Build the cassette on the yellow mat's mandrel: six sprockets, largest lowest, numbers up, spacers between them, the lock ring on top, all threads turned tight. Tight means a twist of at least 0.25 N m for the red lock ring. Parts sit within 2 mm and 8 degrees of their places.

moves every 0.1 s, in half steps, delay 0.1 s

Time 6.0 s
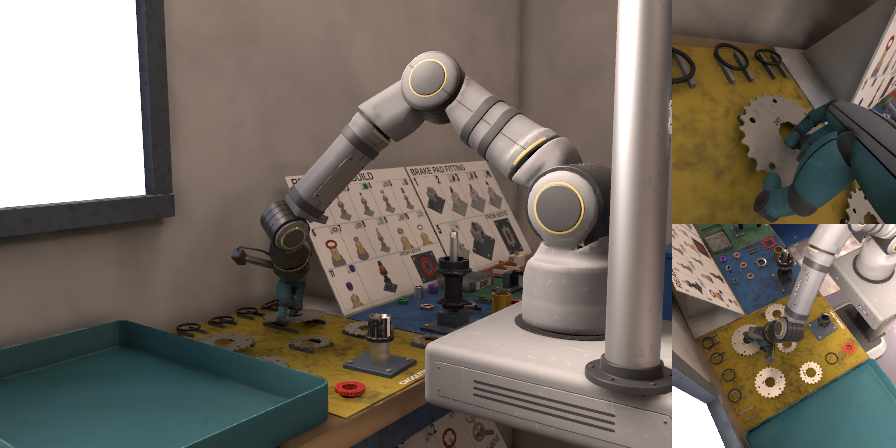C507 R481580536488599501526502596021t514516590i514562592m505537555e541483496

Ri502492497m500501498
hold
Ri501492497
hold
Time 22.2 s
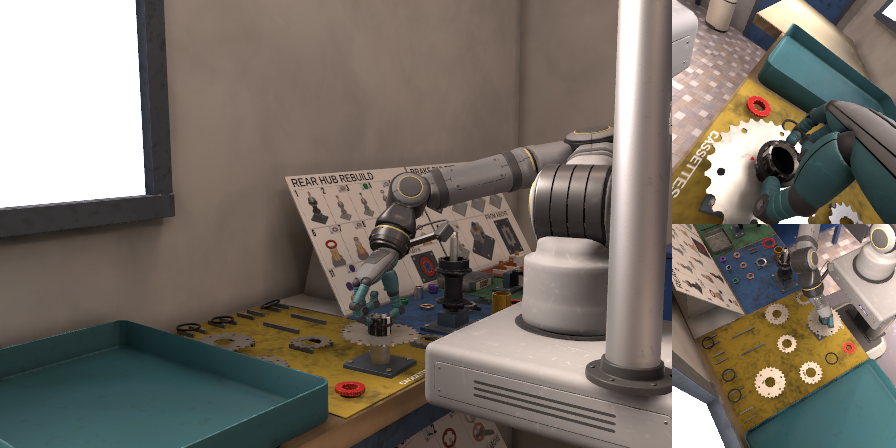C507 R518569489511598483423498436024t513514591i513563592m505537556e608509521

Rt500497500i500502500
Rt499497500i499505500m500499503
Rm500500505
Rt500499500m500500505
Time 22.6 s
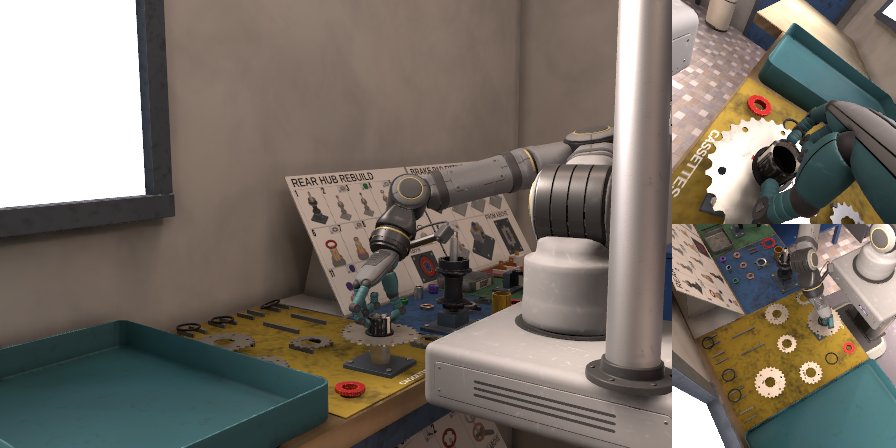C507 R518570489511598483423498436028t513511591i513566592m505537555e608509521

Ri500501500m500500504
Rm500500503
hold
hold
R502484501
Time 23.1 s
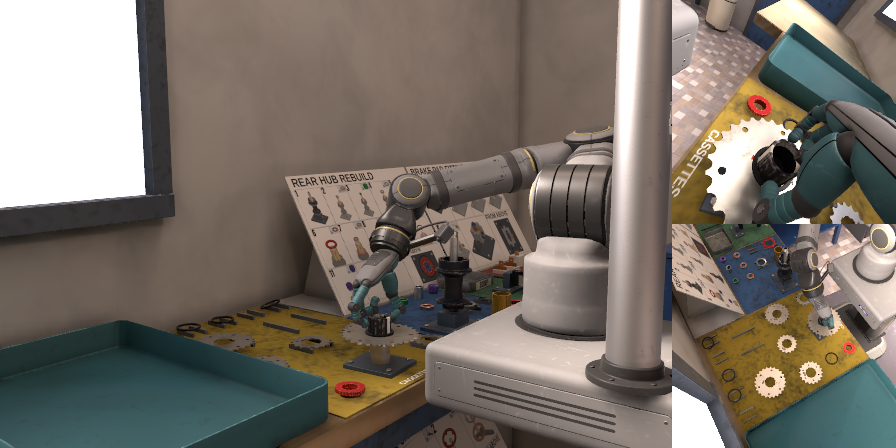C507 R518570489511598483423498436030t513510591i513568592m505537562e608509521

R499466502500502500500t500501500i500499500
R481454510502508501500
R458452520503516500500
R428466534503526500500t500501500i500499500
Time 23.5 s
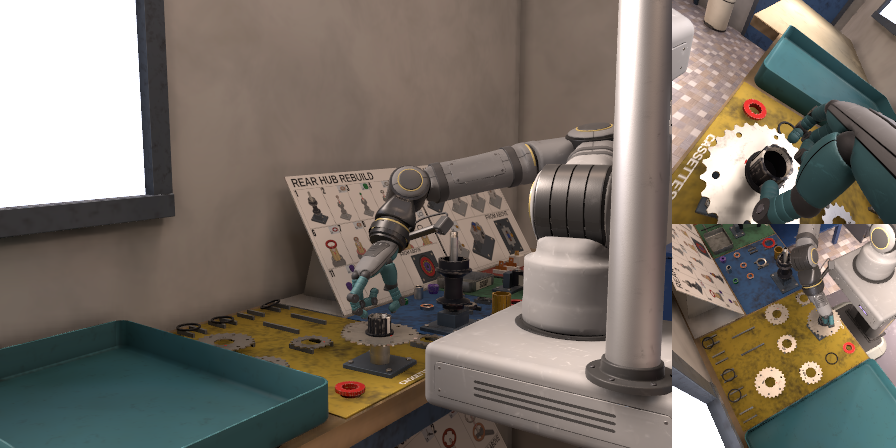C507 R517565489510598484422498437029t513510591i513568592m505537562e608507520

R408482546504534498500t500502500e431472518
R395500551506538499500t500504499i500497499e419476519
R391514553507540501500t500502500i500499500
R393530551507540501500t500502500i500497500
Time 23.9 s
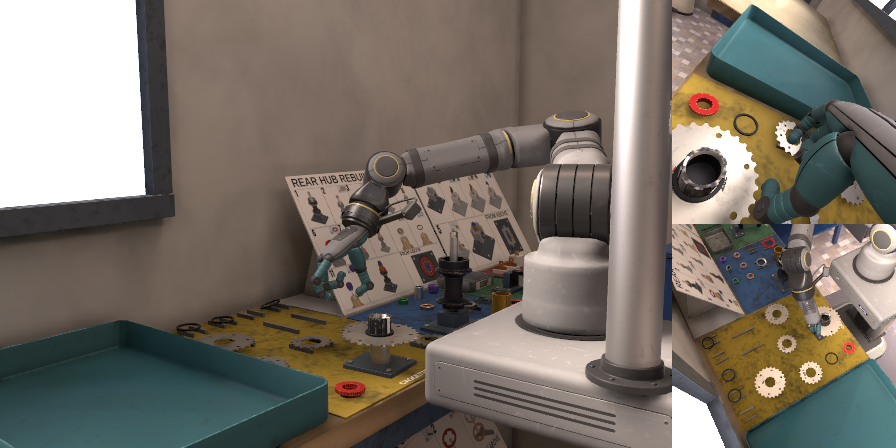C507 R503561496509598484413500451027t513513591i513566591m505537562e598503523

R394544550507540501500t501500500i500500501
R398554548506540502500t500501500i500497500
R399558547506542502500t500499500i500499500
R404556548506540502500t500499500i500500499e405500492
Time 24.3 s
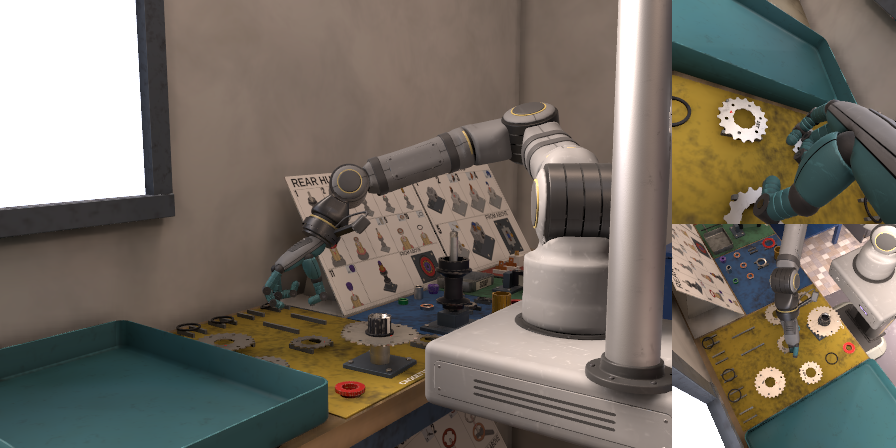C507 R484568505506599485404502473024t513514590i513565592m505537562e582500524

R409552544506538502500t501500500i500501500e406504488
R427542535506530502500t500501500e425508487
R447530526504522501500e441504487
R472518515e465504492
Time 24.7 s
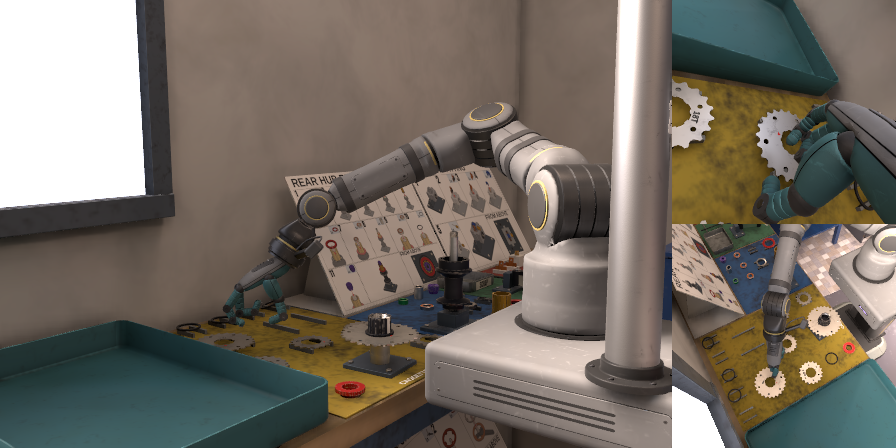C507 R468577512503599487400502495024t514514590i513565591m505537562e566500523

R489508507502506501500e485500496
hold
Rt500499500
hold
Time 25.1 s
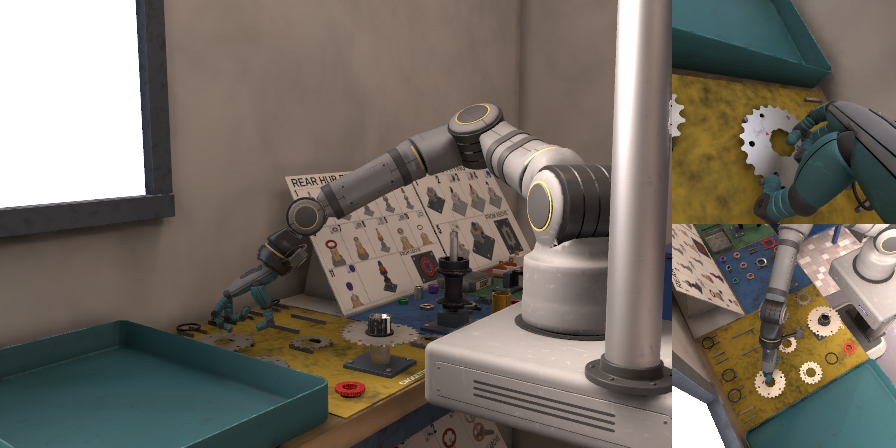C507 R465579514502599487400502500024t513515590i513565592m505537562e562500522

hold
R500512500
R497524500
R498530499
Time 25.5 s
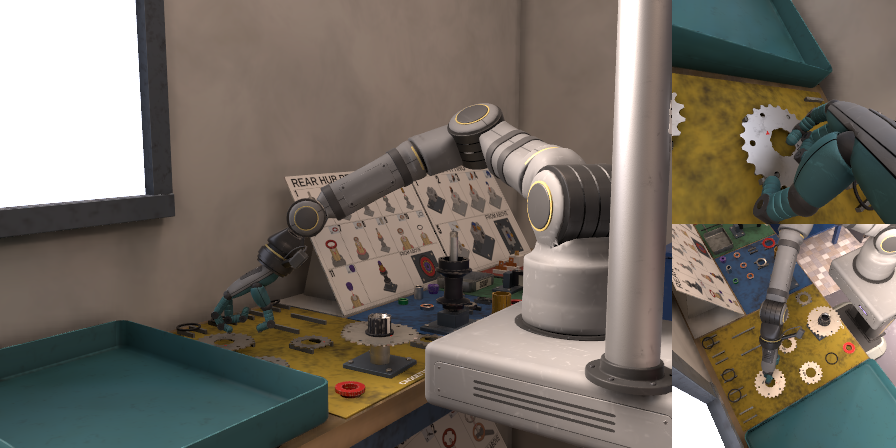C507 R464580514502599488400502500025t513514591i513565592m505537562e562501521

R500526500
R501516498
hold
hold
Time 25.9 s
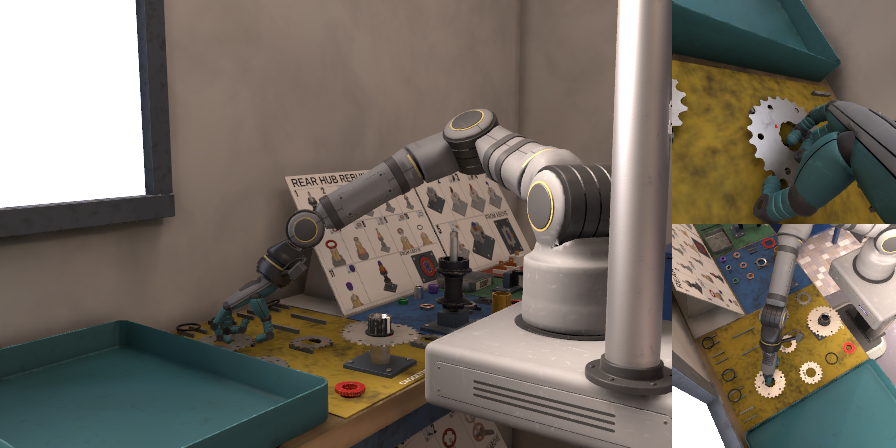C507 R464584514502599487400502500025t513514591i513565592m505537562e560503522

Rt500502500i500497500
Rt501505500i501495500
Ri501495500
Ri501495500
Rt500498500i500499500
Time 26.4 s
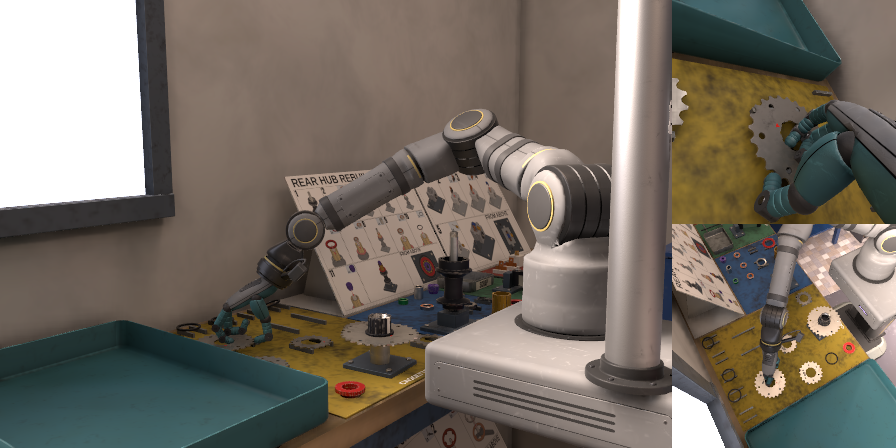C507 R464585514502599488400502500020t514517591i514561592m505537562e560503522

Rt499500499i500498499
Rt499503499i500496498m500500497
Rt500502500i500498499
Rt500503500i500497500
R500496500m500500497
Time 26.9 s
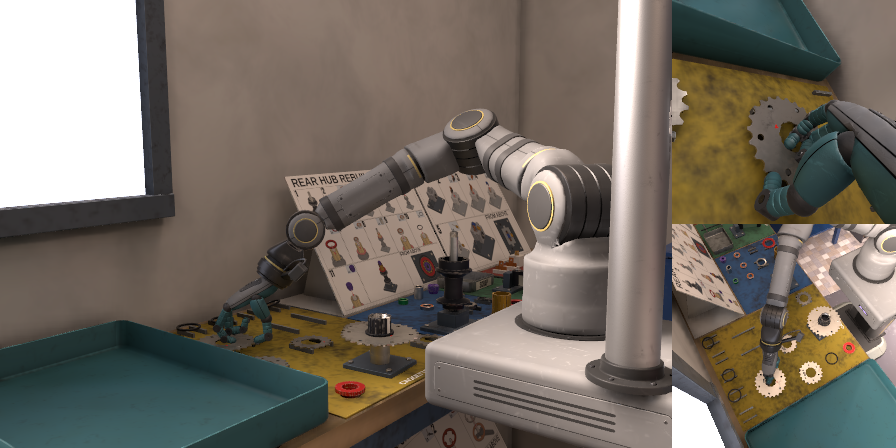C507 R464585514502599488400502500018t514517591i514558591m505537559e560503522

R500494500t500502499
R500492500m500500498
R502490501
R503486500t499503498i500498499m500500499
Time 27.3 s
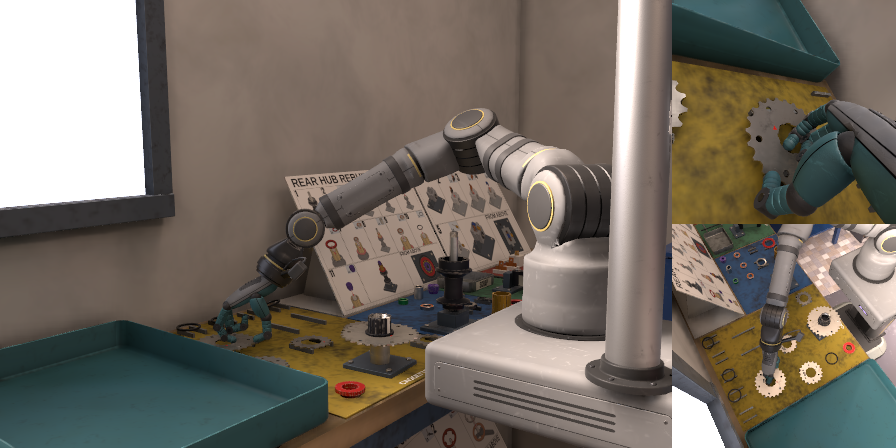C507 R464584514502599488400502500017t515518591i514557591m505537557e560503522

R503480500t499504498i501497498m500500498
R501478498t499501499i500498499
R501478498
R501484498m500500501
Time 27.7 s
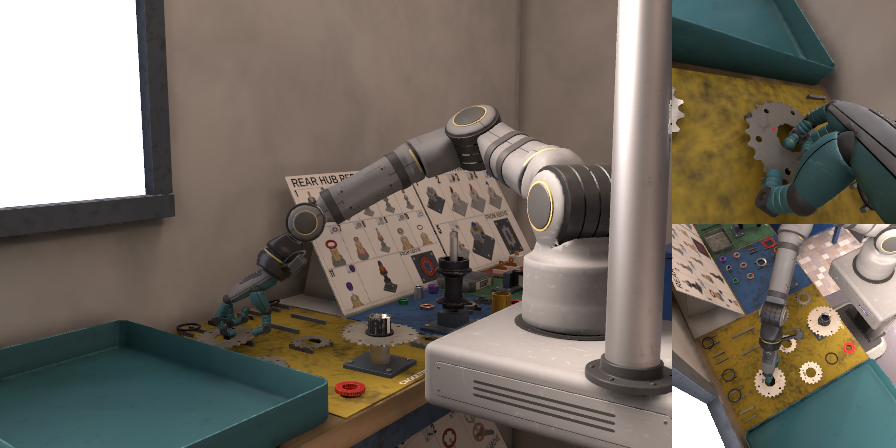C507 R464581514502599488400502500016t514519590i514558592m505537555e561501521

Rt500501500i501496498
Rt500502500i501495498m500500499
hold
Rt500503499i501494498
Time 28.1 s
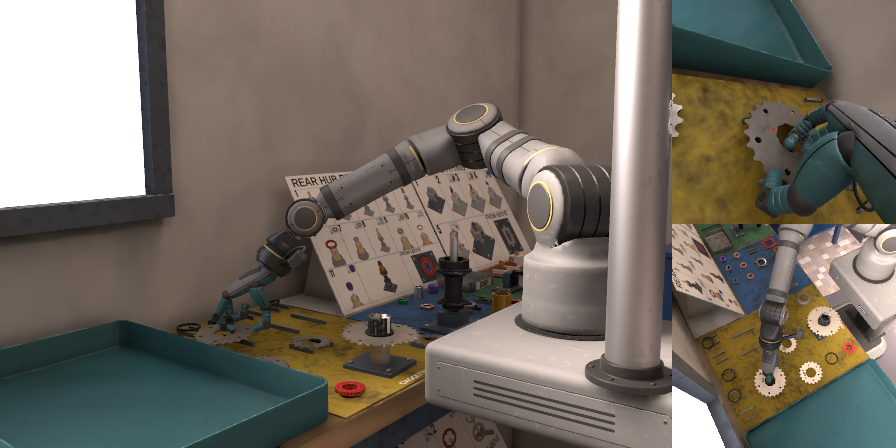C507 R464580514502599488400502500016t514519591i514558592m505537555e561500521

Rt500504498i501494497m500501498
R512492495500498500500
R533480488500492500500
R559464479498484499500t499503499
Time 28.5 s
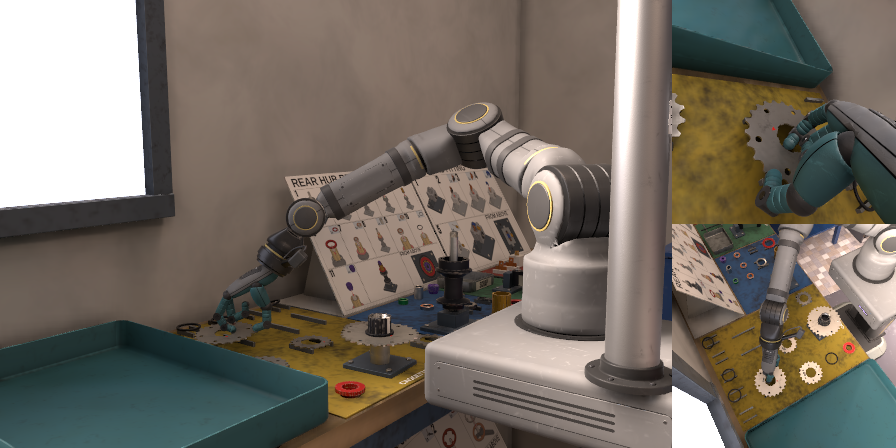C507 R465579514502599488400502499016t514519591i514558592m505538553e562500521

R585448472498476499500e584486512
R603438463497470497500e602488509
R613432461497466497500e611490504
R618436458495466496500e612496496
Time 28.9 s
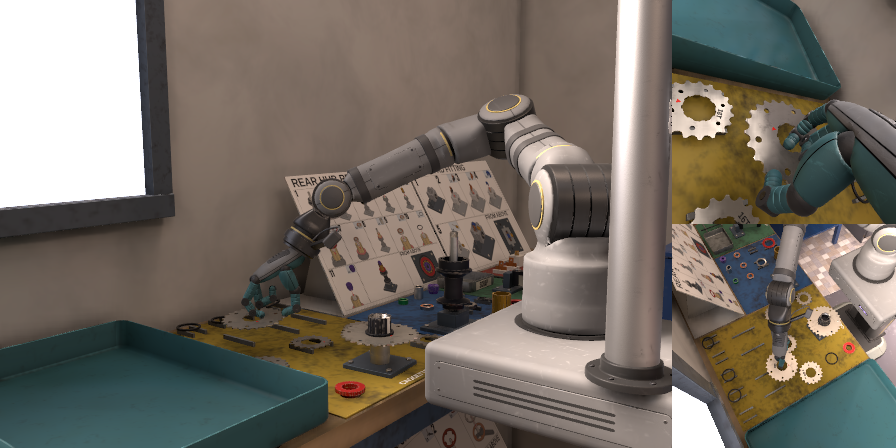C507 R479571509504599487401503486016t514519591i514558592m505538553e574497523

R621440457495466496500e609504491
R625456455494466495500e610512487
R628472455494464495500e606520481
R629490454494466495500e603528476
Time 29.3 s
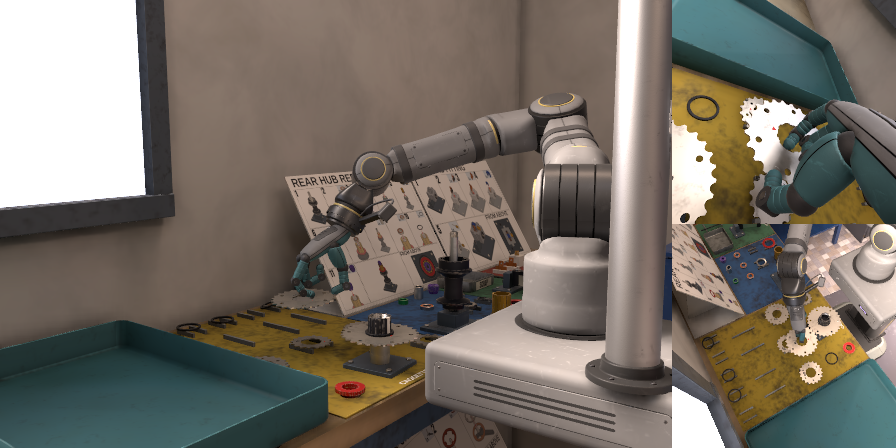C507 R500562502509599487406504467016t514519591i514558592m505538553e594496521

R626498454494466495500
R611508460494470498500
R584516468494476498500
R553520479496484499500
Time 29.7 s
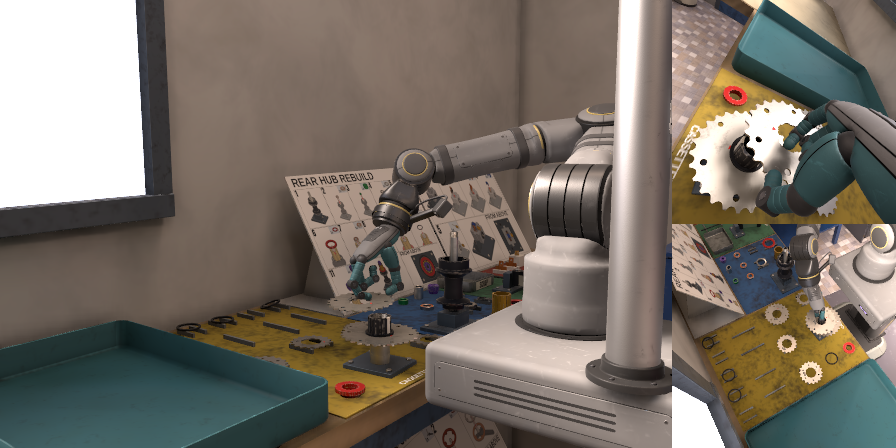C507 R520562495513598486414504450016t514519591i514558592m505538553e611501517

hold
R511506496498496499500
R504500498
hold
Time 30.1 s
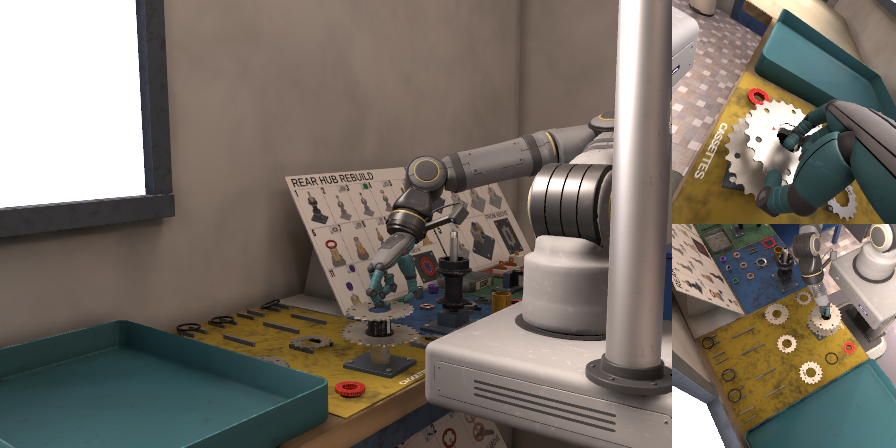C507 R525564493515598485416504445016t514519591i514558592m505538553e616503515

hold
R501504498501500498500i501495498
R500508500503498497500t499502498
R500510500
R500508500
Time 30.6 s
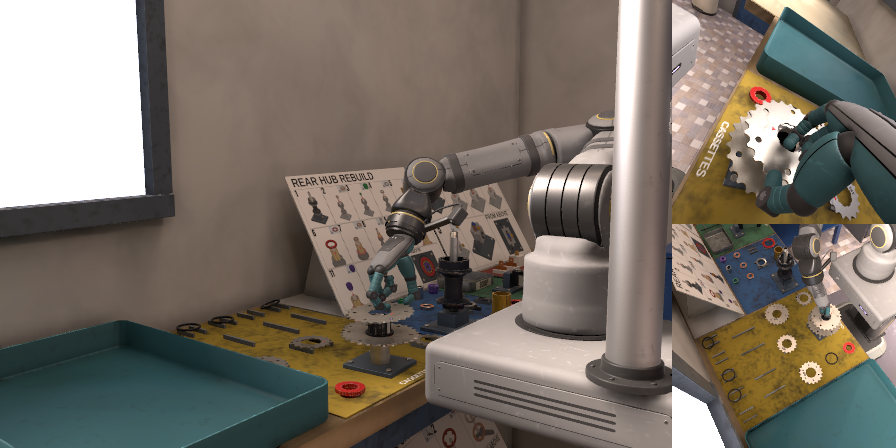C507 R525565493516598486417506445016t514519591i514558592m505538553e615503515

hold
R503502500
hold
hold
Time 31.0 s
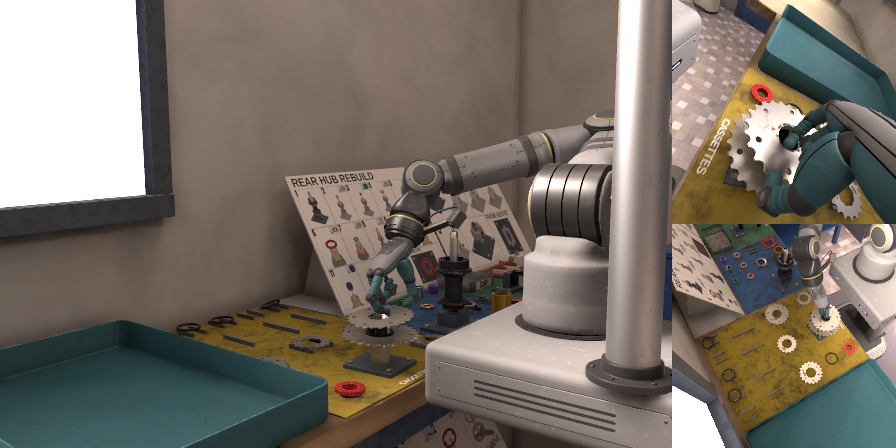C507 R525566493516598486417506444016t514520590i514558592m505538553e614503516

hold
R501500498t500501500i501497499
Rt500500501i500499500
Rt500499500i500501500
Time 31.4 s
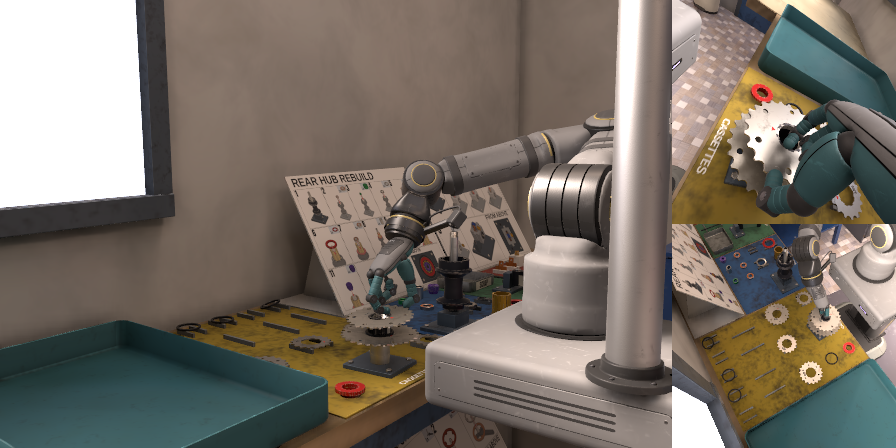C507 R525566493516598486417506444016t514519590i515558592m505538553e614503516

Rt500498500i500502500
Rt500497500i500503500
Rt499497500i499504500
Rt499496500i498508500m500499504
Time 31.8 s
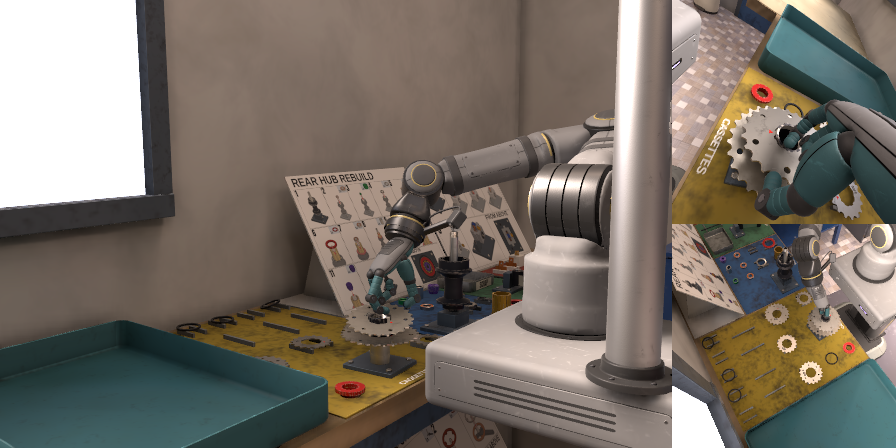C507 R525566493516598486417506444020t514517591i514560592m505538553e614503516

Ri498508500m500500505
Ri500503500m500500505
Rt500499500m500500505
Rm500499504
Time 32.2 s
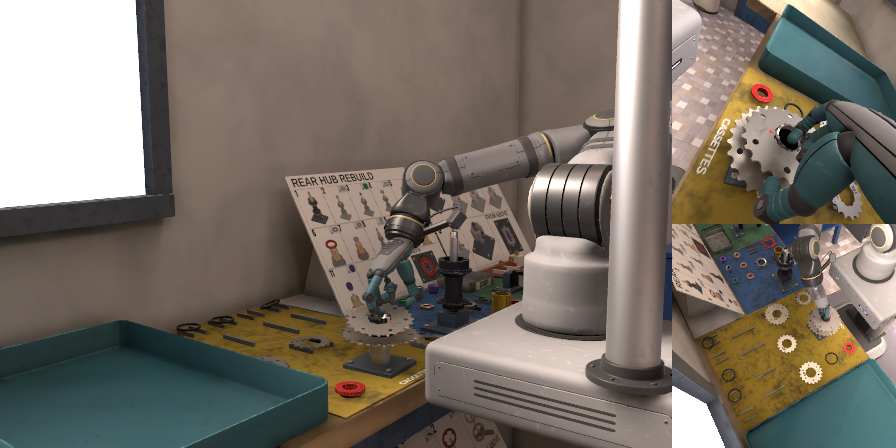C507 R525566493516598486417506444026t513514591i513567592m505537558e614503516

Ri500499500m500499503
hold
Rm500500501
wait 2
R502488501502500501500
R503478505502500504500i500499500
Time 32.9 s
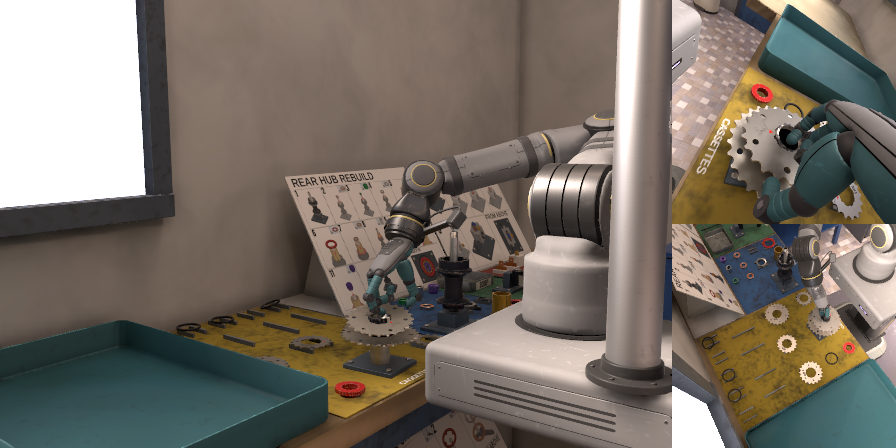C507 R525566493516598486417506444026t513513591i513566592m505536562e614503516

R502478517504500508500t500501500
R501488527504502511500
R500498534504502514500t500502499i500497499
R502504533504500514500t500501500i500499500
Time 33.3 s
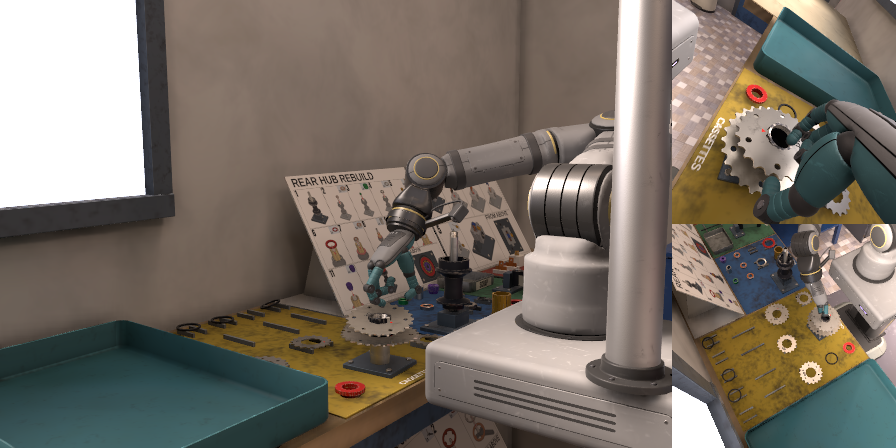C507 R525563496513598488417504445025t513514591i513565592m505537562e616503514

R504510524
R503514513502500504500i500501500
R501518506
R500518503
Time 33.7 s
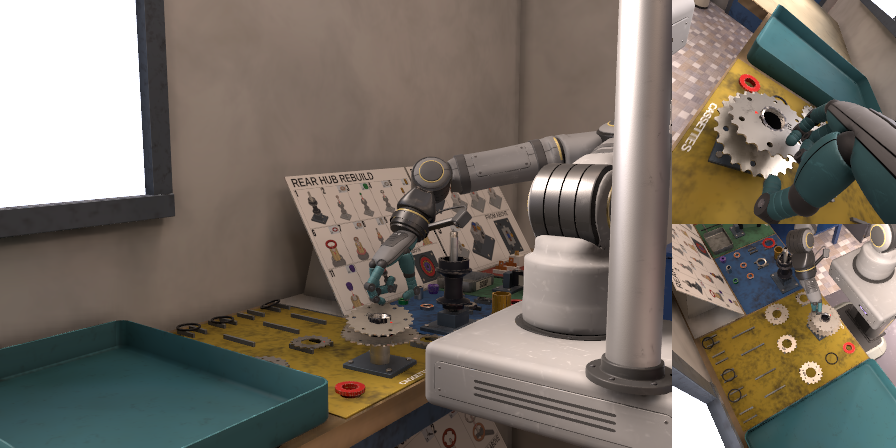C507 R525565501507599490417500445023t513515591i513564592m505537562e619506514

R502514501
R503506500
hold
hold
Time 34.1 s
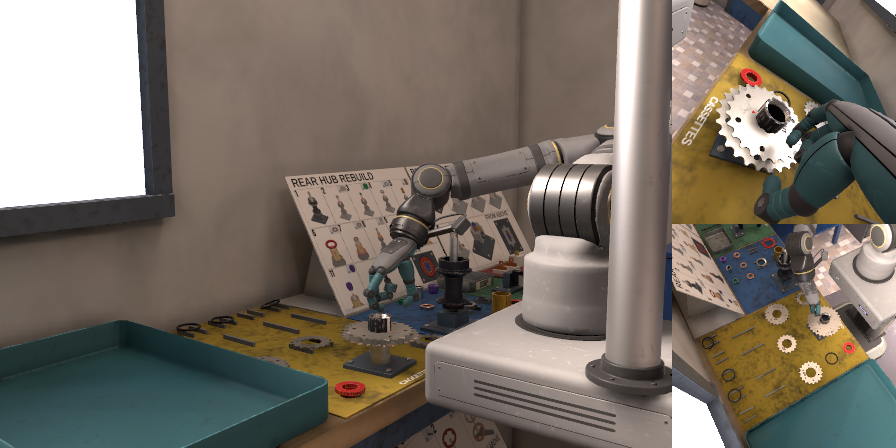C507 R525567501507599490417500445023t513515591i513564591m505537562e618507514

R501484498e504502498
R497468495500498500500t500499500i500501500
R479462478500488500500
R459466458502476501500t500498500i500502500
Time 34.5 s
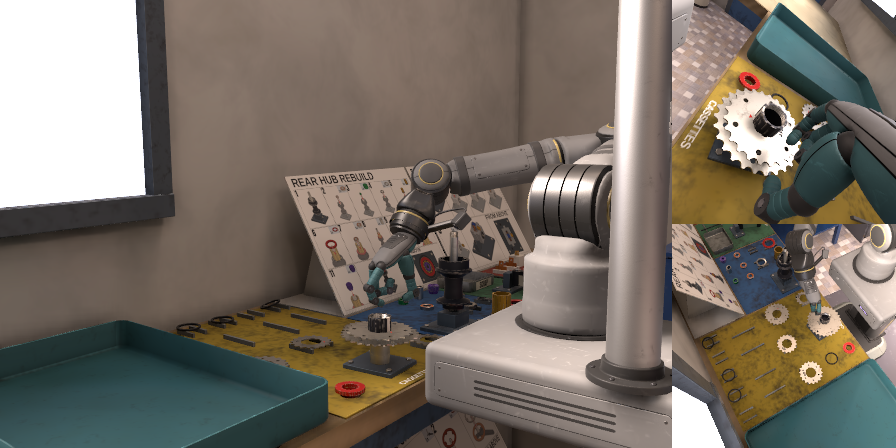C507 R524564501507599490417500444024t513514591i513565591m505537562e619507514

R439480442502466501500t500498500
R430490431500460503500t500497500i500502500
R425496428500458503500
R425498425500458503500t500498500i500502500e376512540
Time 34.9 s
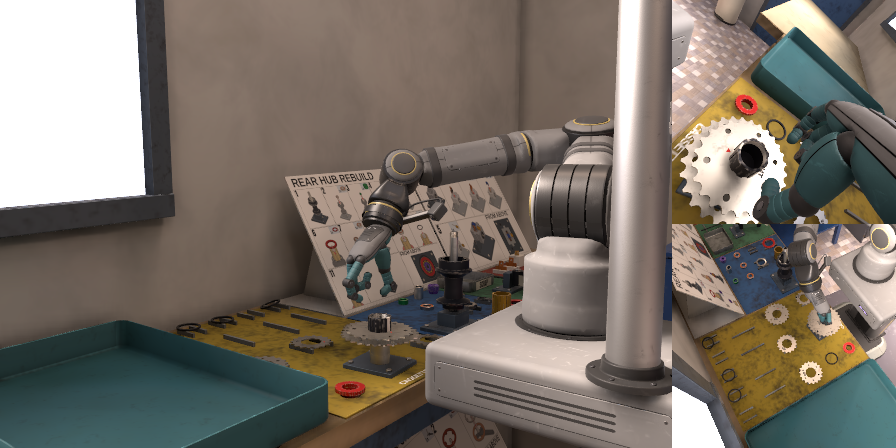C507 R514561491508599492430500429028t513512591i513567591m505537562e607505520

R426504426500456503500
R430510431500456503500i499501500
R441530443502458501500
R453550456502458501500
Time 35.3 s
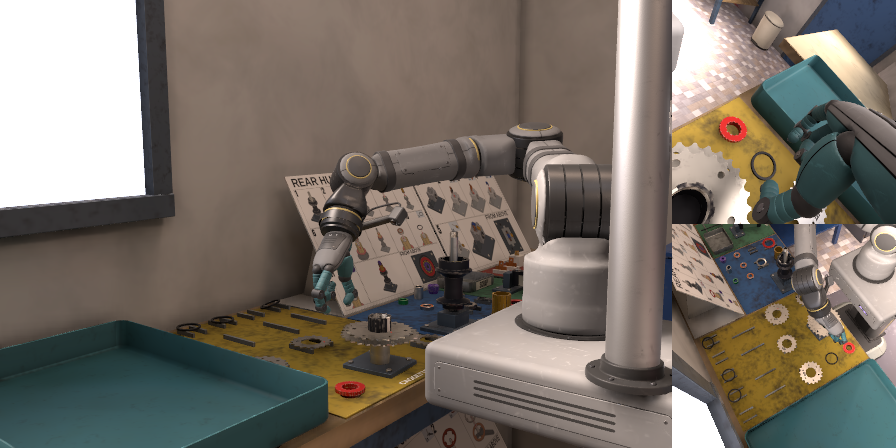C507 R501562479509599494450499413030t513510591i513568591m505537562e585507526

R466572469502458501500
R475584480500460500500
R481576485500466500500e441550496
R486560489500474500500
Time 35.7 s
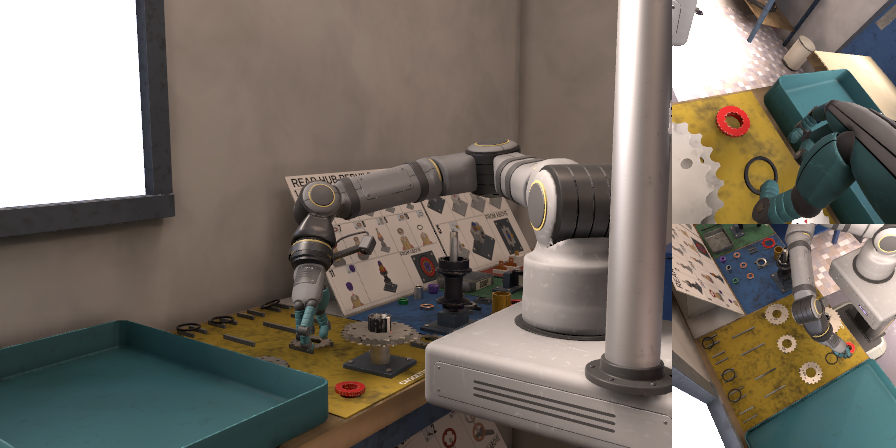C507 R495574474511599497473500404030t513510591i513568591m505537562e569514527

R494534492
R498516496502492501500
hold
hold
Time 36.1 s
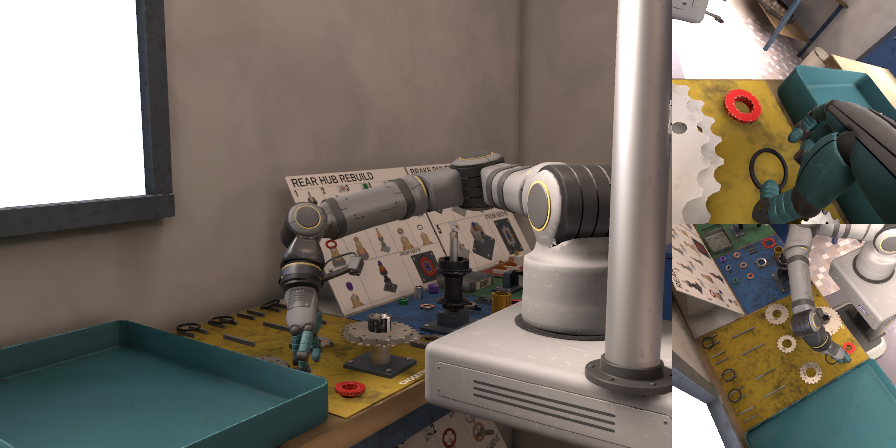C507 R493580473511599498482500402030t513510591i513568591m505537562e563519526

hold
R500510500
R499522502
R499528502
R500526500
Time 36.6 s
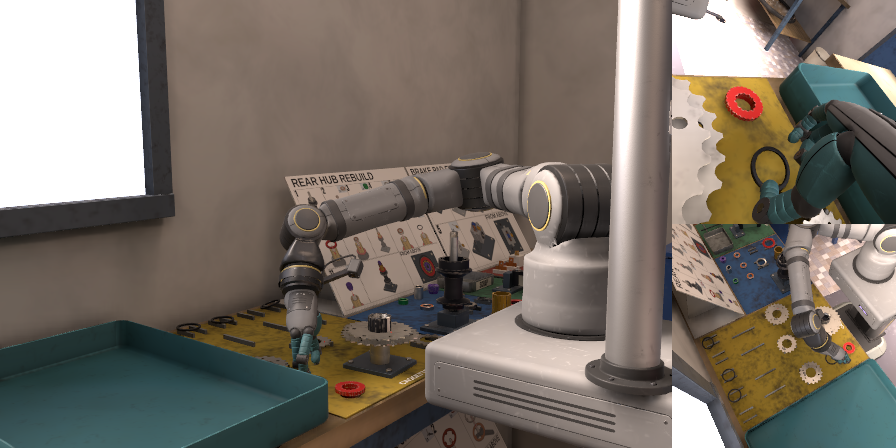C507 R493582473511599498483500402030t513510591i513568591m505537562e562520526

R501516498
hold
hold
Rt500502500i500497500
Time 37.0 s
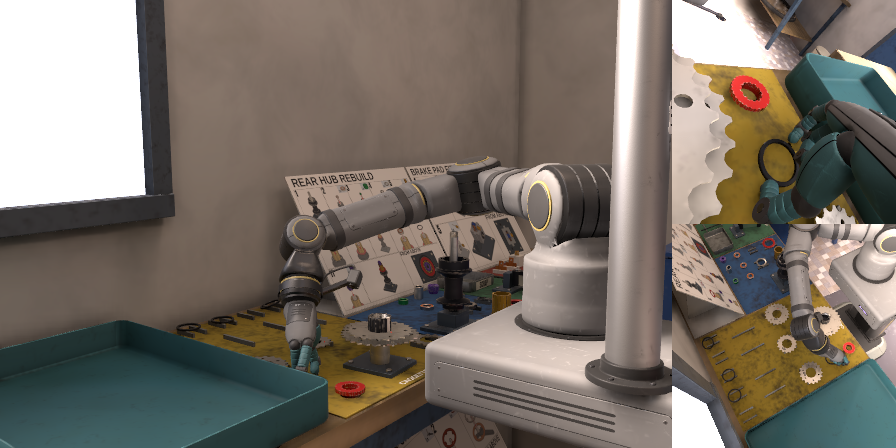C507 R493585473511599498482500402030t513510591i513568591m505537562e562521525

Rt500505500i500495500
Rt500506500
Ri501495500
Rt500499500i500499500
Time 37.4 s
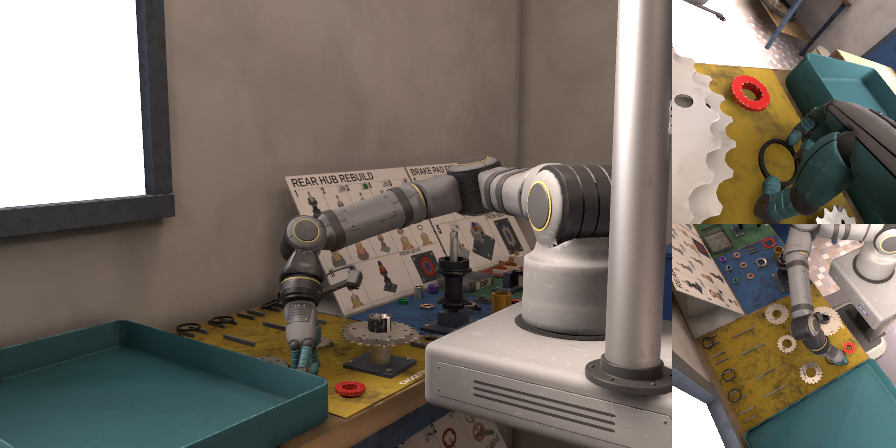C507 R493585473511599498482500402024t513514591i513564591m505537562e562521525

Rt500501499i500497499m500500499
Rt500502499i500496499m500500498
R502490501t500503499m500500497
R502480501t501505499i501495499m500500497
R501472498t500503499i500496499m500500497
R501472498m500500497
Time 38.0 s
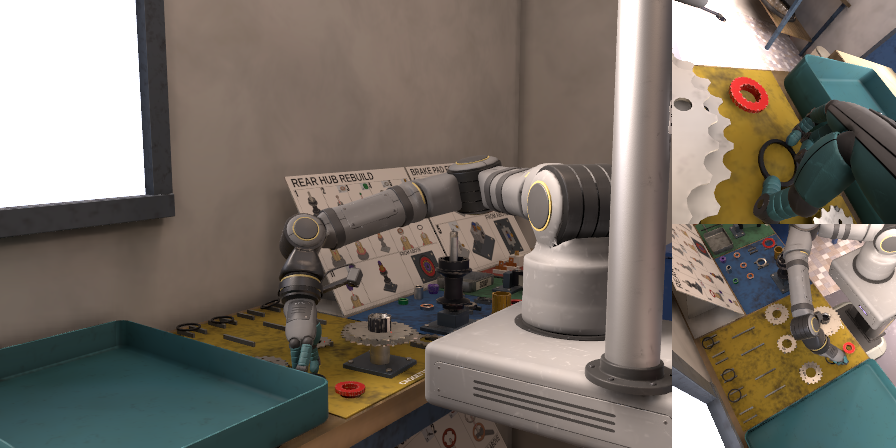C507 R493584473511599498482500402024t513514590i513564591m505537559e562520525

R501480498
hold
hold
hold
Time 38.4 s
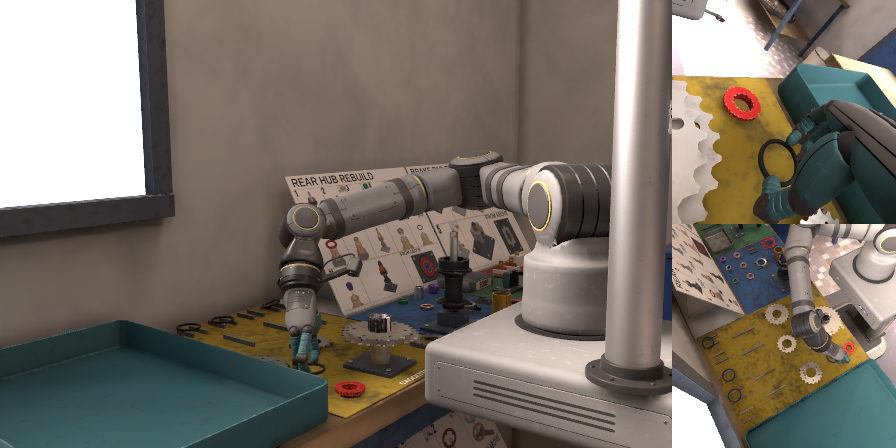C507 R493581473511599498482500402024t513514590i513564591m505537556e562518525

R507478504500506500500
R514456509500514500500e529482506
R526424516499522502500e555468509
R537406521499530502500e575456507
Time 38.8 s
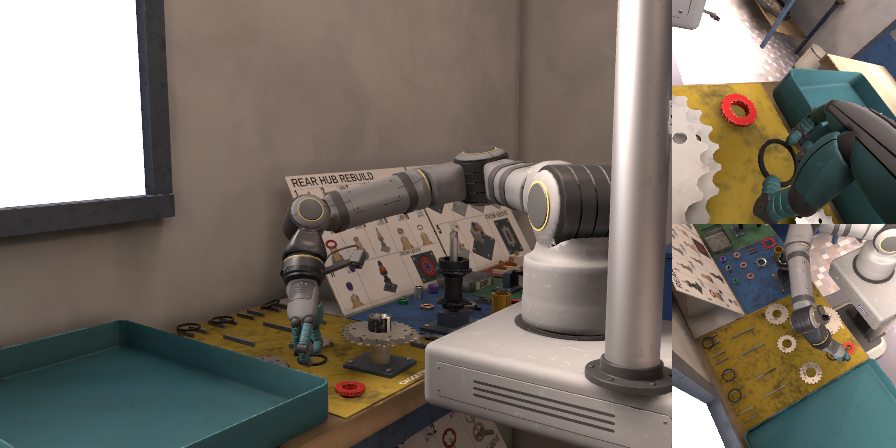C507 R494576474510599498478500402024t513514590i513564591m505537556e564517526

R559410536499536502500i501496499e606454504
R581430549498540499500t500504500i501495499m500501499e632464497
R599460559498540499500t500504499i501494498m500501498
R601488560498536499500t500505499
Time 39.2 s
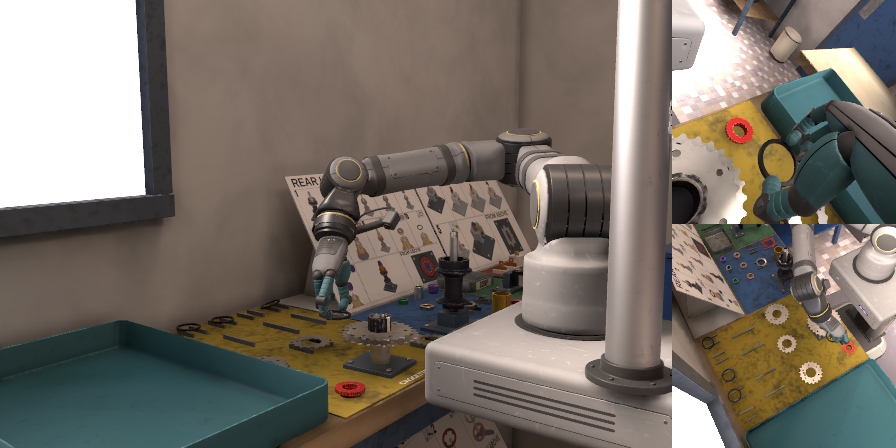C507 R504562480509600495458499409024t513514591i514564592m505537556e581510527

R584510549498528499500t500506499i501493498m500500498
R560520534500520497500
R533518520500512497500
Rt500505499i501494499
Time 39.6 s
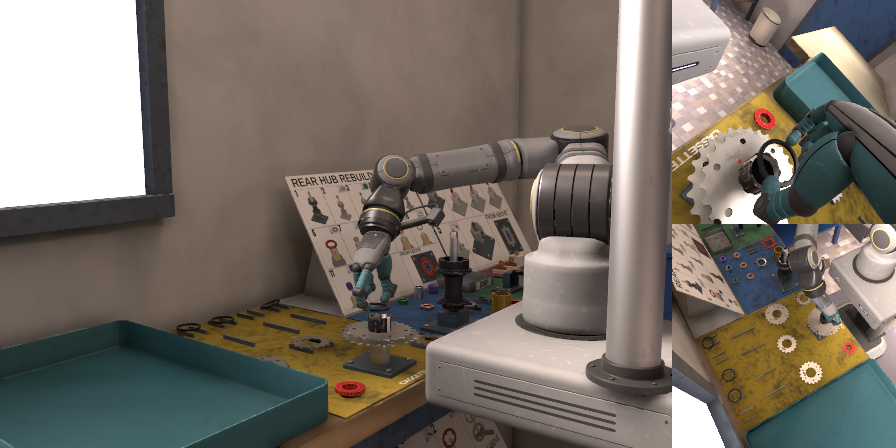C507 R517563488508599493443499418024t513514591i514564591m505537553e603509523

Rt500503499i500496499
Ri500497499m500500501
Rm500500502
hold
R501502498
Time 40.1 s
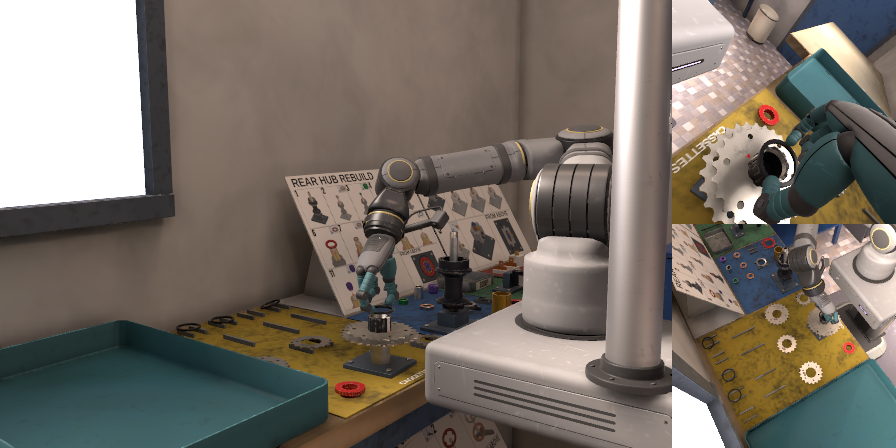C507 R518564489509599493442499419024t513514591i513564592m505537555e605509522

R501508496501500498500
R501510496
R501510496
R501510498
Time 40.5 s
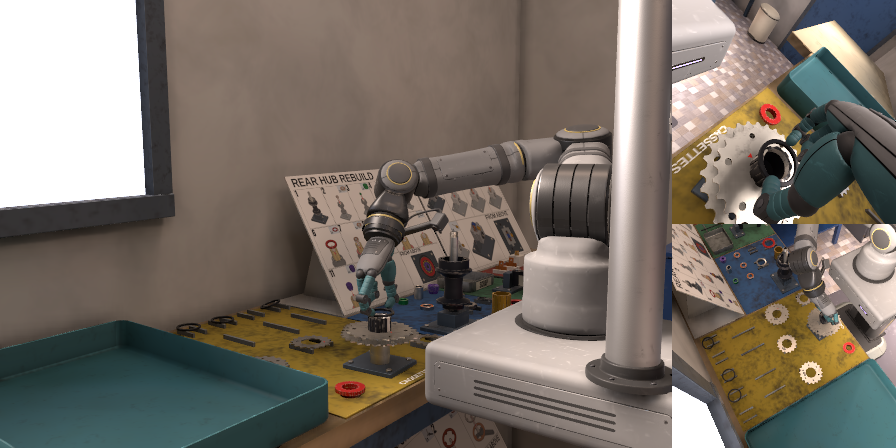C507 R518565489510599493442500419024t513514591i513564592m505537555e604509522

R501510498
R501514498
R501518498
R501518498t500501500i500498500
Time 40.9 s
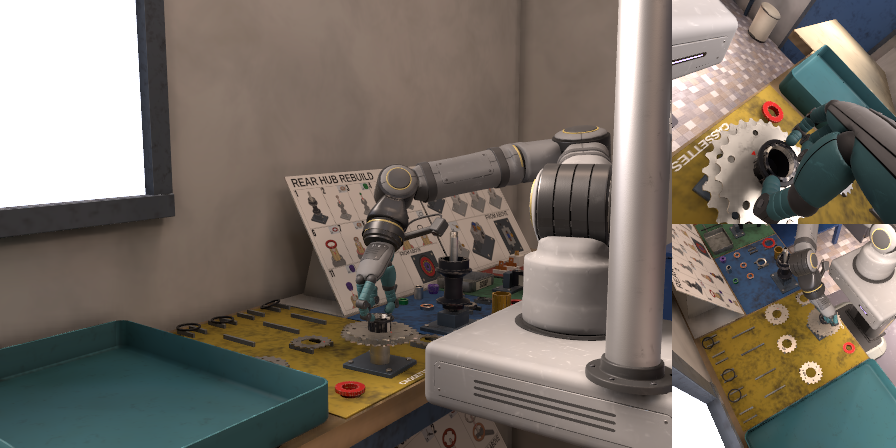C507 R518568489510599494442500419024t513514591i513564592m505537555e604509523

Rt501500500i500500501
Rt500499500i500501500
Rt500498500i500502500
Rt499497500i499504499
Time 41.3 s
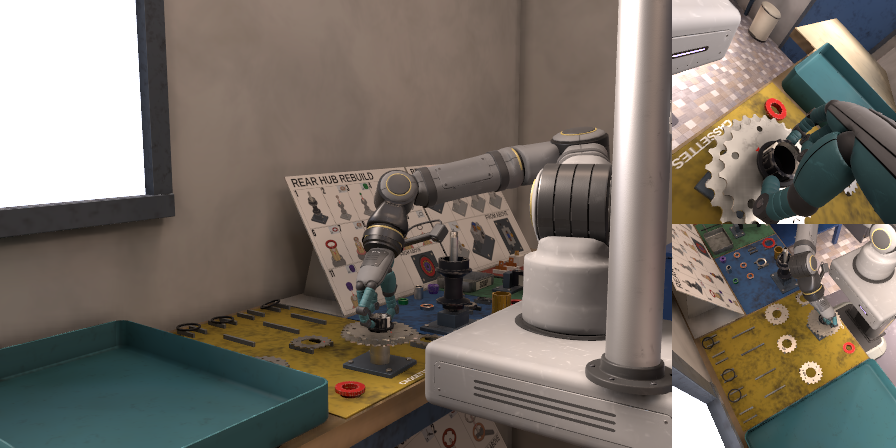C507 R518570489510599494442500419025t514514591i513564592m505537555e603510523

Rt498497500i499504499m500499503
Rt499498500m500500505
Rt500499500i500501500m500500505
Rm500500504
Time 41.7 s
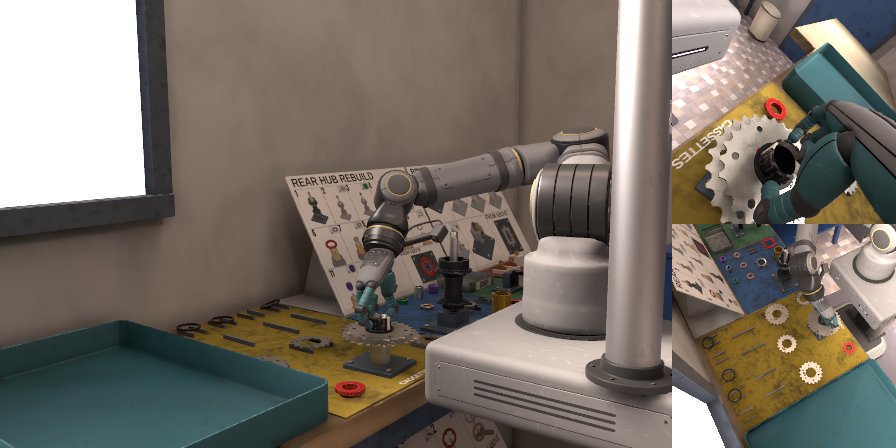C507 R518570489510599494442500419030t512510591i513568591m505537559e603509523

hold
hold
Re494486498
Re488450490
Re480416481
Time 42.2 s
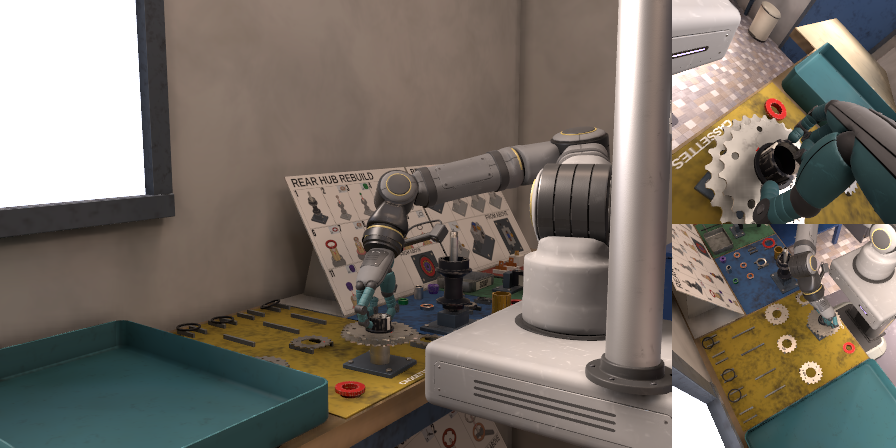C507 R518570489510599493442500419030t512510591i513568591m505537562e603509523

Re470400473
Re464402468
R503500500500500500500e461410463
Re458418460
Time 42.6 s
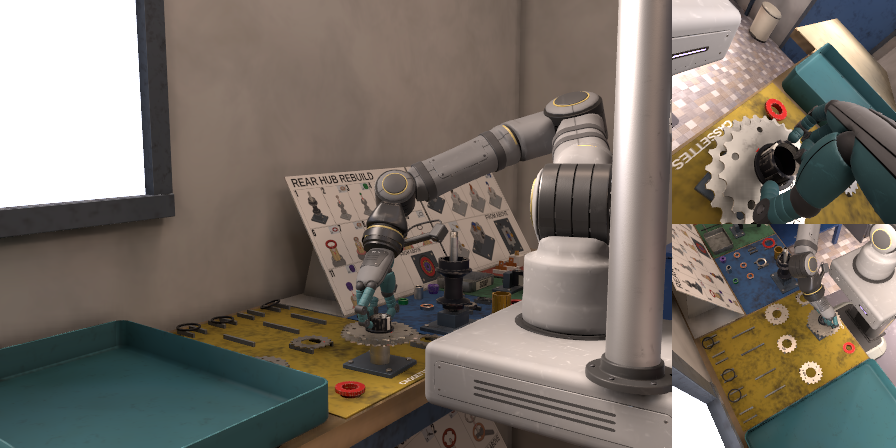C507 R518570489510599494442500418030t512510591i513568591m505537562e599494519

Re456424456
R500498500e454430455
Re461448463
hold
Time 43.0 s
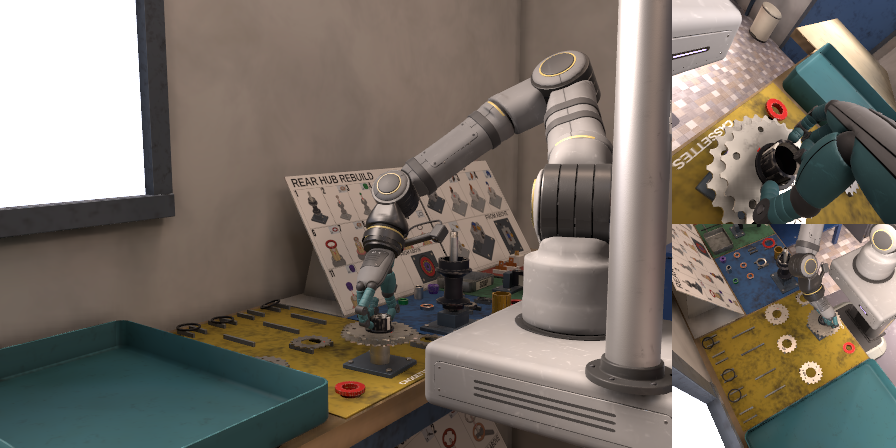C507 R518570489510599494442500418030t512510591i513568591m505537562e592480512

hold
hold
hold
R503482500
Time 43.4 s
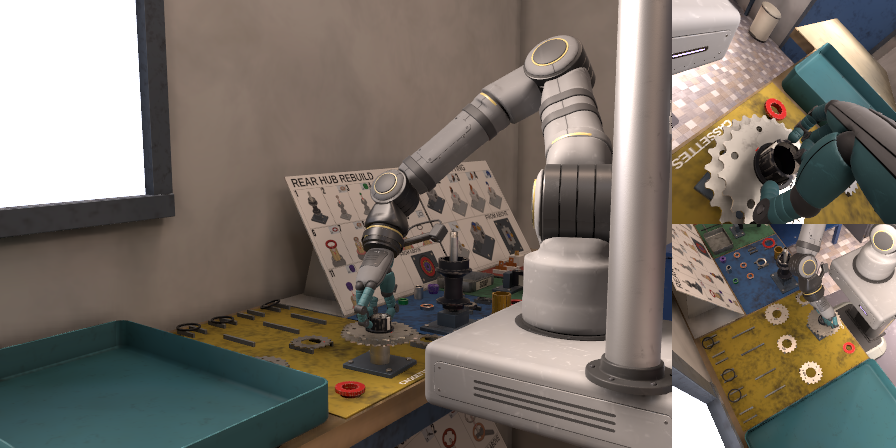C507 R518570489510599494442500418030t512510591i513568591m505537562e589477509

R502464504500498500500t500501499i500499500
R502452525500492500500
R502454551500486500500t500503500i500497500
R500468585500478500500i500498500
